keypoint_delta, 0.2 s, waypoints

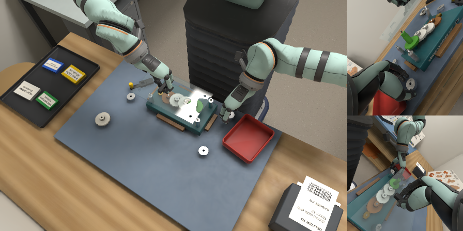R -87 588 435, 0 100 0, 83 0 -55, 8, tips 13 30 105, 18 49 106, 3 50 105. L 104 698 400, 0 100 0, 70 0 71, 34, tips 13 -16 104, 18 -63 106, 3 -62 105. Base. Camera 1558, -8 86 50, 100 10 0

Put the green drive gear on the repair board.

R469509466506501496493501504t501513496i500491497m500497499 L494475500506501502495501500t500500500i500500500m500500500 B500500500
